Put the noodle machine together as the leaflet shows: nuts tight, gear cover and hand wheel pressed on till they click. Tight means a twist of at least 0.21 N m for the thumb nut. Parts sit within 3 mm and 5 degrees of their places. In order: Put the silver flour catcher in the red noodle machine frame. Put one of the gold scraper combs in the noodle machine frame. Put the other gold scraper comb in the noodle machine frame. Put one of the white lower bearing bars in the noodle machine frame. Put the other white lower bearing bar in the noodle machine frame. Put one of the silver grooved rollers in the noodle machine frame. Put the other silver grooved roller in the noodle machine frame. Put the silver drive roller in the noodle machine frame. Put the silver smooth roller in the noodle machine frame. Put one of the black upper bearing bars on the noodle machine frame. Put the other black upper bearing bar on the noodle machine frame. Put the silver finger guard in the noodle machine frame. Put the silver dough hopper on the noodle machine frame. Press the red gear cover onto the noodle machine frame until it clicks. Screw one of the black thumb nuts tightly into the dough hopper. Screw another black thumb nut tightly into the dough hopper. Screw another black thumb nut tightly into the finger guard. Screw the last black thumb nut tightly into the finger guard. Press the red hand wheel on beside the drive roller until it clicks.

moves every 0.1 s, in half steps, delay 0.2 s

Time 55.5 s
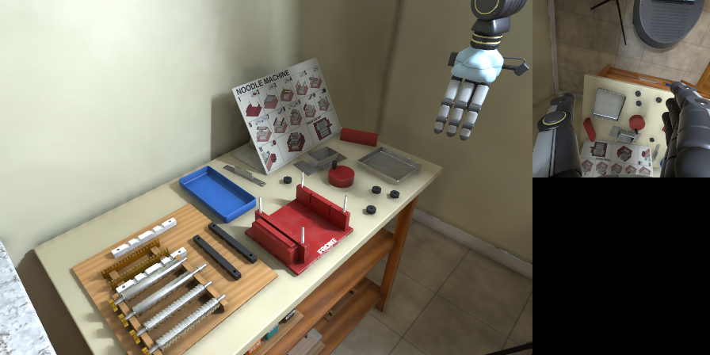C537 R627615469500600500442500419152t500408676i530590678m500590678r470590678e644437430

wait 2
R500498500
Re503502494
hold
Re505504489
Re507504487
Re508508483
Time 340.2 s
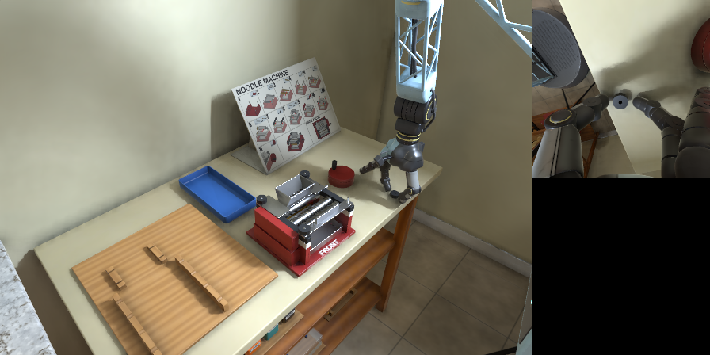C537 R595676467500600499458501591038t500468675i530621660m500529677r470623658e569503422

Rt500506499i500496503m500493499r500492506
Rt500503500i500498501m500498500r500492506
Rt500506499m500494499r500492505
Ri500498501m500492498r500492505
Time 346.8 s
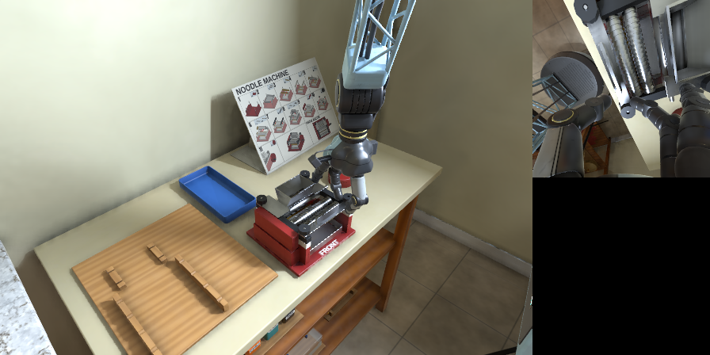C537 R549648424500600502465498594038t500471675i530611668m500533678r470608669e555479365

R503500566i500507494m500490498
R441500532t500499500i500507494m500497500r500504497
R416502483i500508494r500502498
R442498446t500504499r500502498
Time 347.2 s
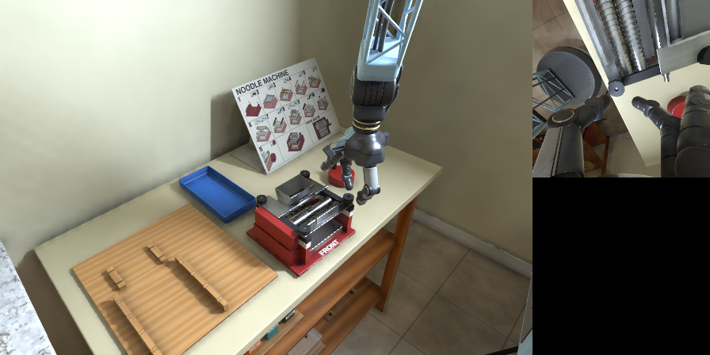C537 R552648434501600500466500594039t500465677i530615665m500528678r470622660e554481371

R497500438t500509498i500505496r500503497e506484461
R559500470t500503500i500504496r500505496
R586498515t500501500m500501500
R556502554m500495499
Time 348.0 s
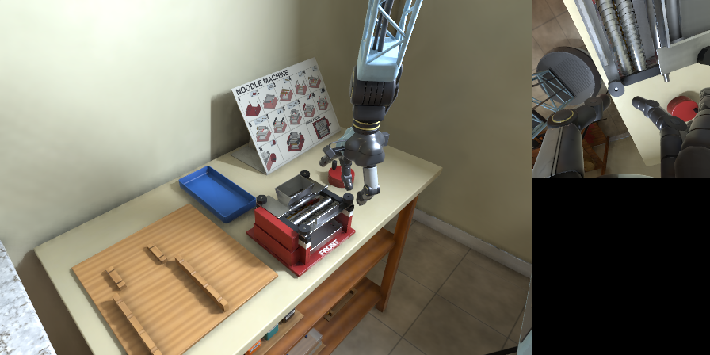C537 R552648434501600500466500594039t500465677i530624657m500528678r470625657e555481371

R497502436t500508498
R559500472t500503499
R586498517t500501500
R556500554
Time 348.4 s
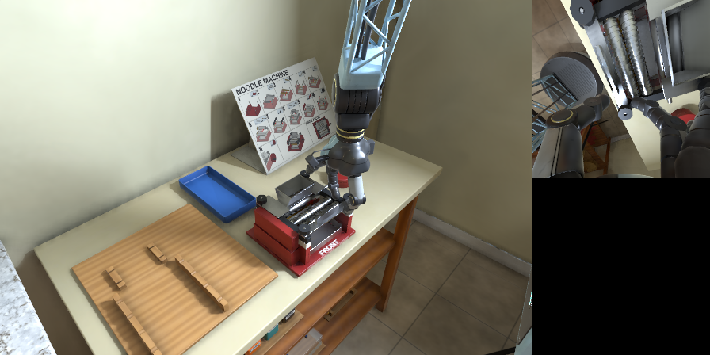C537 R549648424500600502465498594041t500469676i530624657m500533679r470625657e555479365

R501500564m500491498
R441500530m500498500e458530486
R416502483
R442500446
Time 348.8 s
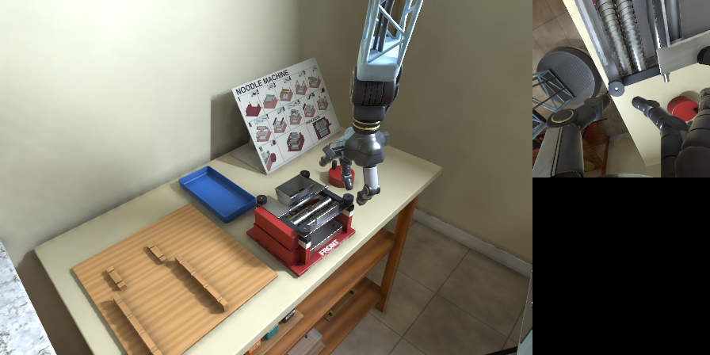C537 R552648434500600500466500594040t500465677i530624657m500528678r470625657e554481371

R499500438t500508498
R561498471t500503499
R584498515
R554502555e511504549
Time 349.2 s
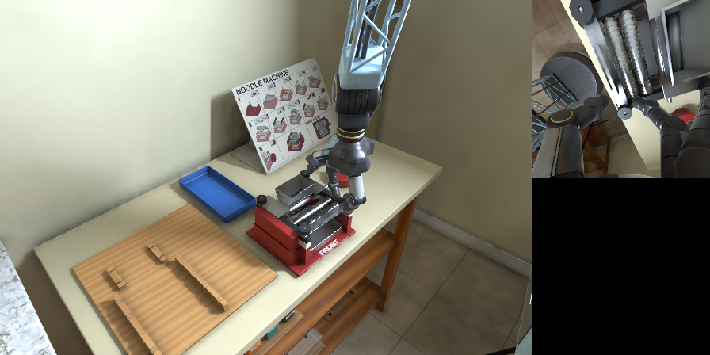C537 R549648424500600502465498594041t500469676i530624657m500534679r470625657e555478365

R499502564m500490498
R441500530m500497499
R418500483m500499500
R444498446m500501500
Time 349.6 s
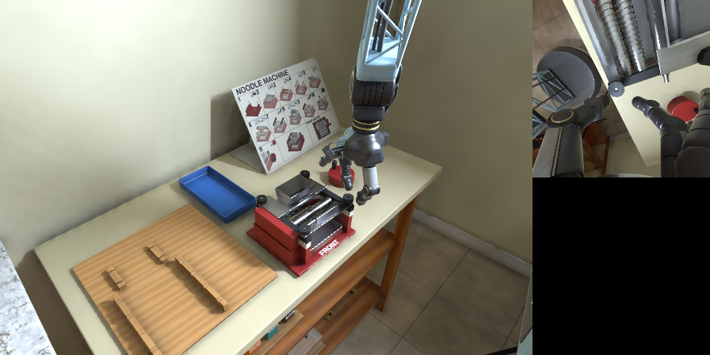C537 R552648434501600500466500594039t500465676i530624657m500528678r470625657e554481371

R497502438t500508499
R559500470t500503500e531476505
R584498517
R554500555m500495499
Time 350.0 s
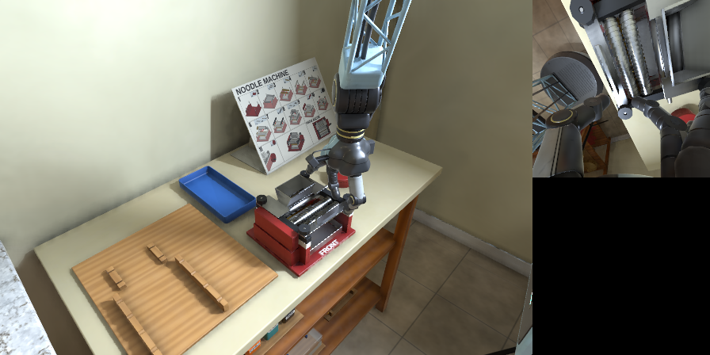C537 R549648424500600502465498594041t500469676i530624657m500534679r470625657e555479365

R501500564m500490498
R441500530m500497500
R416500483
R442500446e480502444
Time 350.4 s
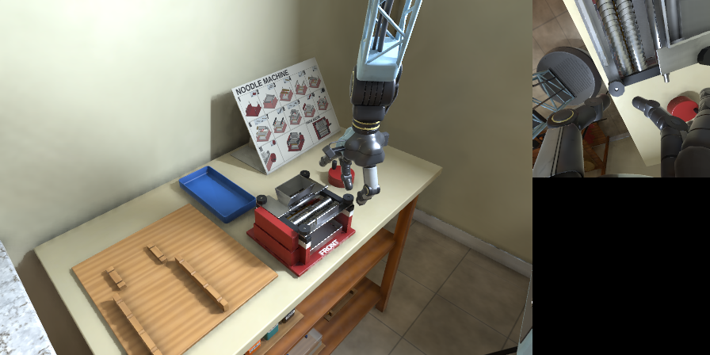C537 R552648434500600500466500594039t500465677i530624657m500528678r470625657e554481371

R499502438t500508498
R559500470t500503499
R584498517
R556500556
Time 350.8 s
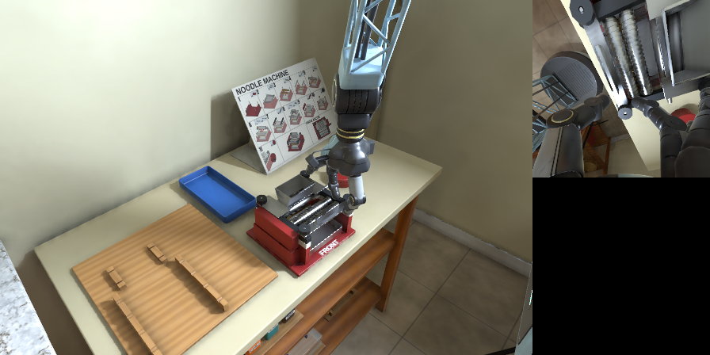C537 R549648424500600502465498594041t500469676i530624657m500533679r470625657e555479365

R501500564m500490498
R441500528m500497499e460530486
R416502487m500499500e455526453
R442500466m500501500
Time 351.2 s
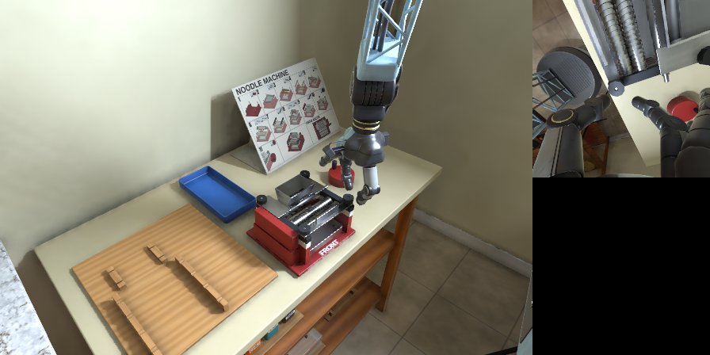C537 R552648434500600500466500594039t500465676i530624657m500528678r470625657e554481371

R491500471t500508499
R516500482t500503500
hold
R500500498
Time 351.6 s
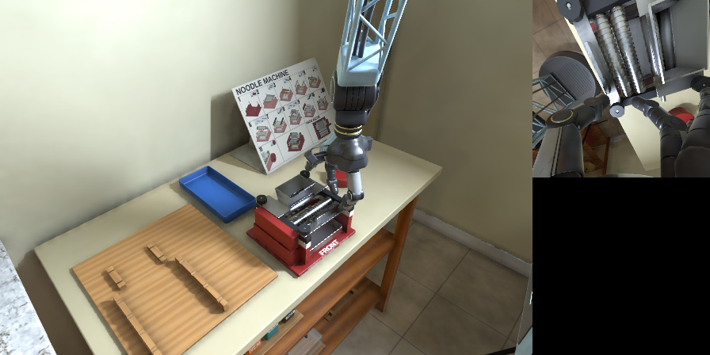C537 R546648428500600501466499594036t500469676i530624657m500528678r470625657e552481365

hold
R502498496
R500500480
R507504467
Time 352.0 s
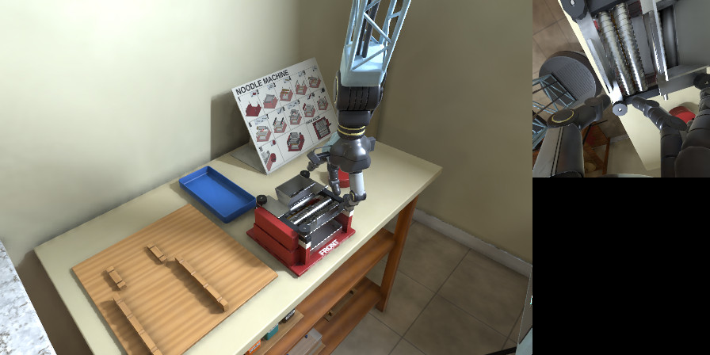C537 R547648427500600501466499594036t500469676i530624657m500529678r470625657e553481365

R545502487
R577500524
R557500558
R501500566m500490498e483524528
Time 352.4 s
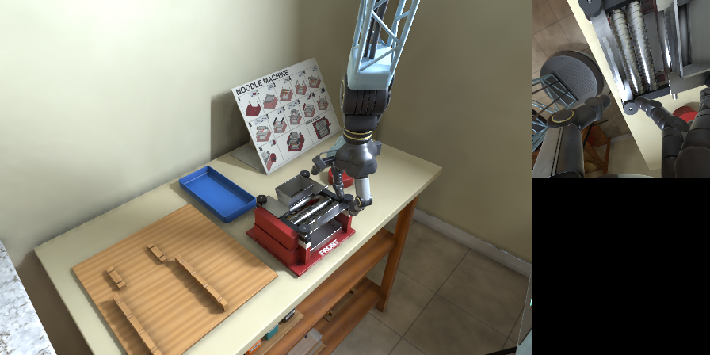C537 R554648426500600502465498594044t500469676i530624657m500537679r470625657e557478368

R439500531m500497500
R416502483m500499500
R444498448
R499500438t500508498
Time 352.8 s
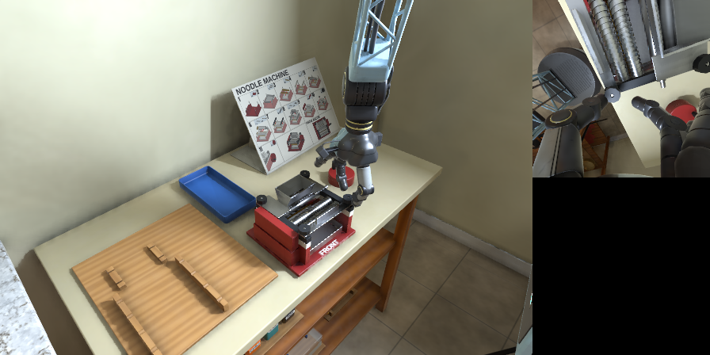C537 R547648431500600500465500594042t500463677i530624657m500528678r470625657e552482368

R559500470t500503499
R584498515e535482545
R556502556
R501500564m500490498
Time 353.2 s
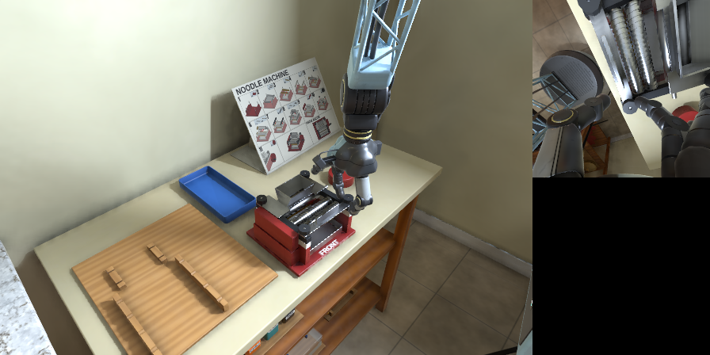C537 R554648426500600502465498594043t500469676i530624657m500536679r470625657e557478368

R441500530m500497499
R416500483
R442498446m500501500
R499502438t500508499e506484461
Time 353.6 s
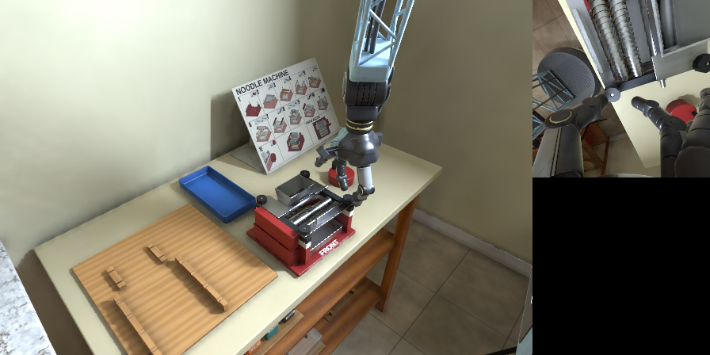C537 R547648431500600500465500594041t500463677i530624657m500528678r470625657e552482368

R561500469t500503500
R584498517t500501500
R554502557m500494499
R501500566m500490499
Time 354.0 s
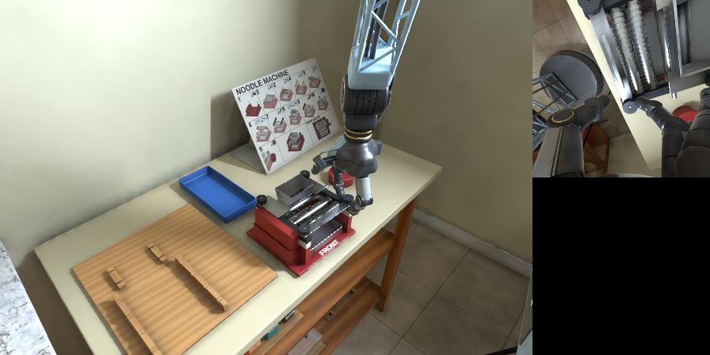C537 R554648426500600502465498594044t500470676i530624657m500537679r470625657e557478368

R441500530m500497500
R416500483e458524450
R442498446
R497502436t500509498
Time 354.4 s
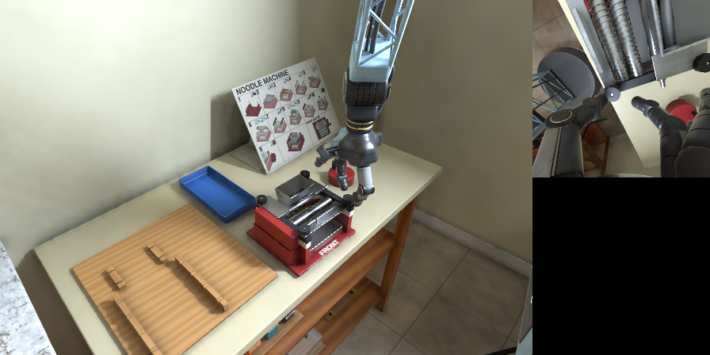C537 R550649433501600500465500594043t500462677i530624657m500528678r470625657e554481371

R559500470t500503499
R586498517
R556500554
R501500564m500491498
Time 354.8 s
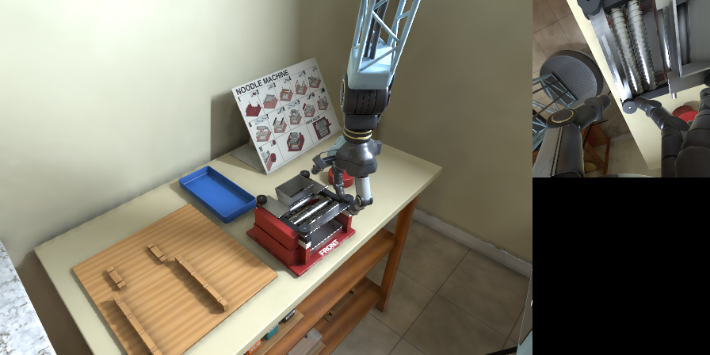C537 R554648426500600502465498594043t500470676i530624657m500536680r470625657e557478368

R441500530m500497499e458530486
R416502483m500499500
R442500446
R497502438t500508499m500501500
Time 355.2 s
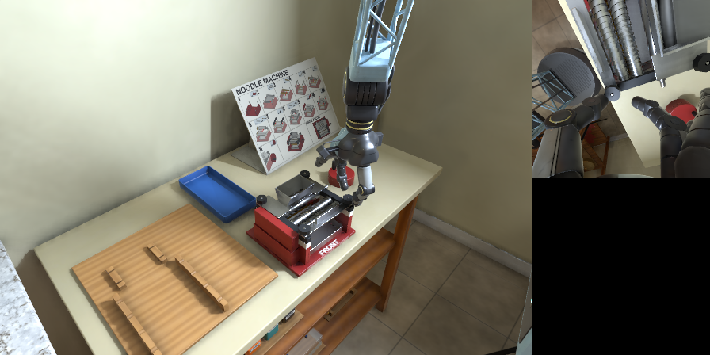C537 R547648431500600500465500594042t500463677i530624657m500528678r470625657e552482368

R559500470t500503500
R584498515t500501500
R556500556m500495499e513504549
R501500564m500490498
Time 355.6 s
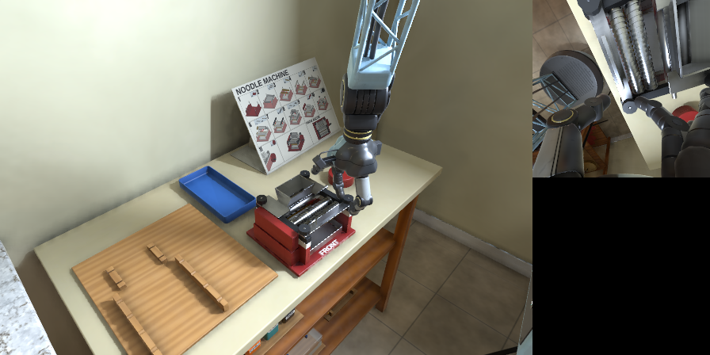C537 R554649426500600502465498594044t500470676i530624657m500537679r470625657e557478368

R441500530m500497500
R416500483
R442498446
R497500436t500509499
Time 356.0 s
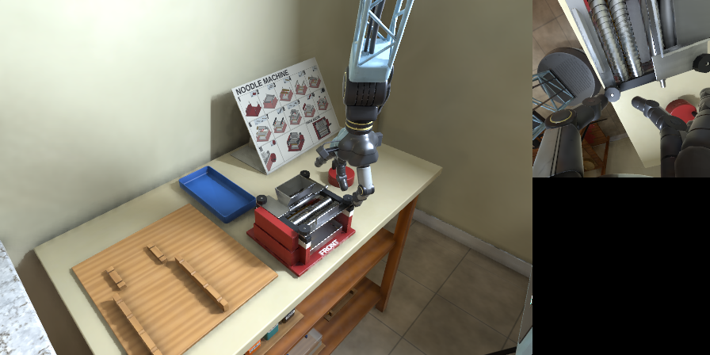C537 R550649433501600500465500594043t500462677i530624657m500528678r470625657e554481371

R559500470t500503500e529476507
R586498517t500501500e535482543
R556502556
R503500566m500490498
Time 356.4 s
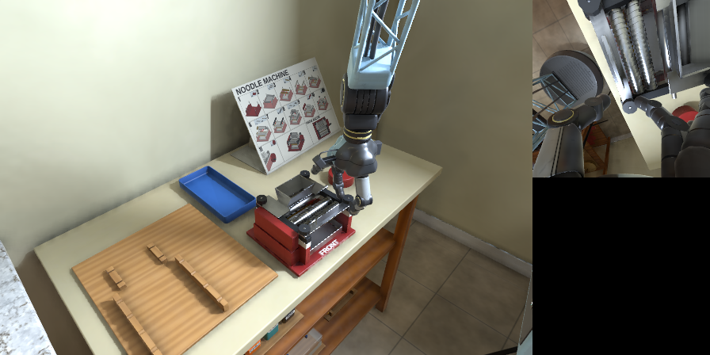C537 R554648426500600502465498594044t500470676i530624657m500537680r470625657e556478368

R441500532m500497499
R416502487
R446500466
R499500472502498500500t500509498m500501500
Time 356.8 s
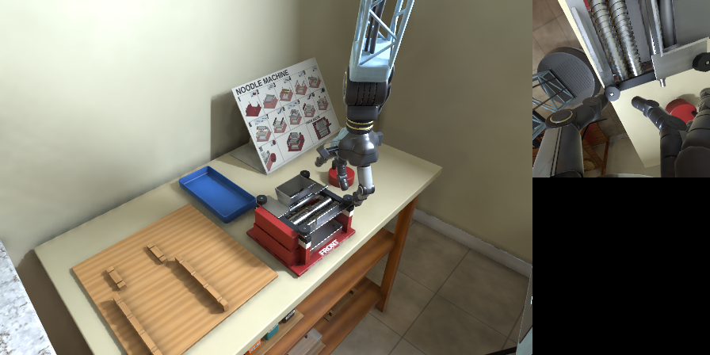C537 R548649432500600500465500594043t500461677i530624657m500528678r470625657e552482368

R533500488500486500500t500504499
R530498501500474502500e522486522
R515500504500468500500
R504502502500468500500
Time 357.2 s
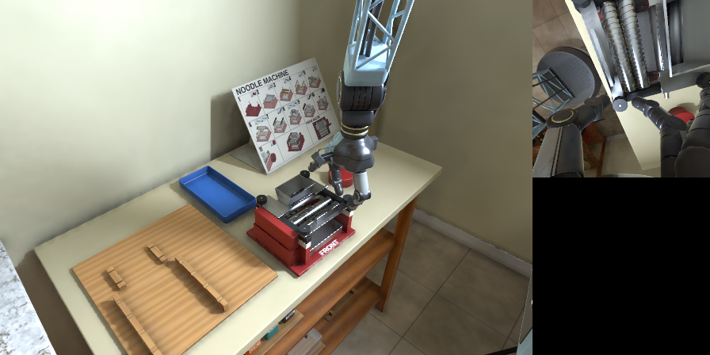C537 R550648429500600501456499590036t500469676i530624657m500529678r470625657e555480368

R502500500500478500500
hold
hold
hold
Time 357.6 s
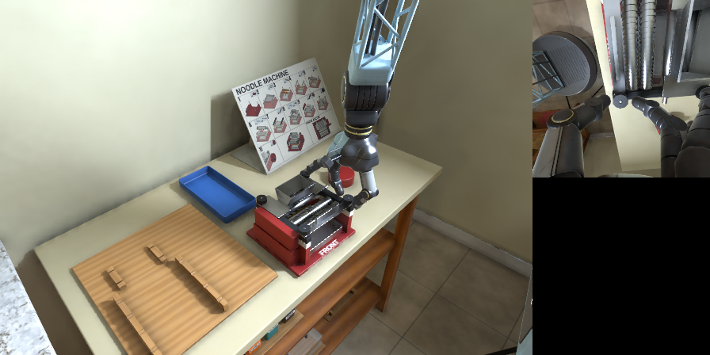C537 R550649429500600501442499582036t500469676i530624657m500529678r470625657e557479371

R500502502t500502500m500499500
Rt500505500m500495500
R500502500
Rt500505500m500495500
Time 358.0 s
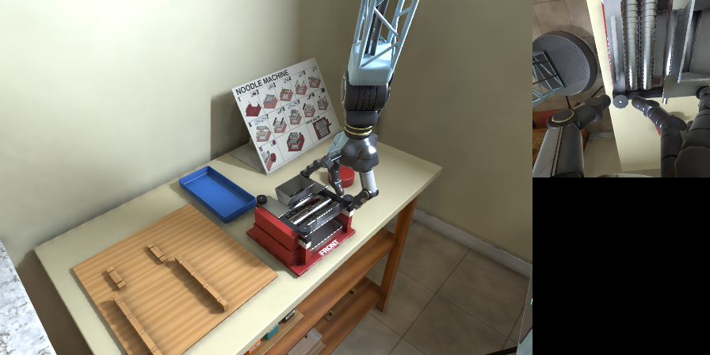C537 R550649429500600501442499582033t500471676i530624657m500527678r470625657e557479371

Rt500499500m500495500
Rt500499500m500495500
Rt500501500m500499500
R500500500500502500500t500511497i500497503m500486495r500497503
R500500500500514500500t500521492i500494505m500472487r500493506
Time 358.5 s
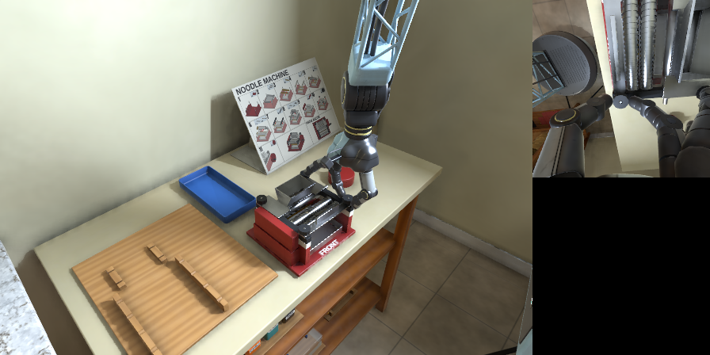C537 R550649429500600501443499582026t500472676i530624657m500522678r470625657e557479371

R500500500500528500500t500527488i500493506m500462480r500493506
R500500500500534500500t500526489i500492506r500492506
R500500500500534500500t500526489i500492506r500492506
R500498500500534500500i500492506r500492506
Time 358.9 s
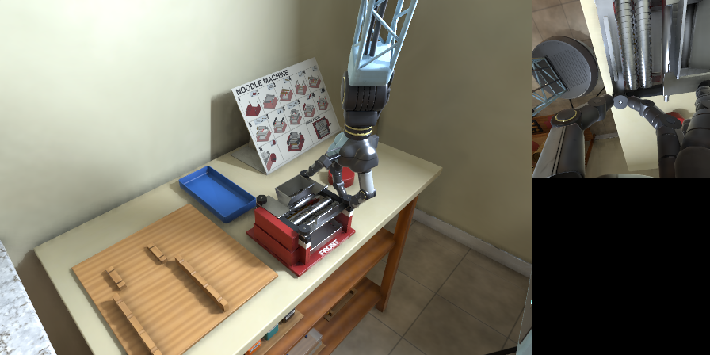C537 R550649429500600501451499587021t500476675i530620661m500520677r470619662e556480370

R500498500500532500500i500492505r500492505
R500500500500520500500i500492505r500492505
R500500500500508500500i500492505r500493505
Ri500492505r500492504
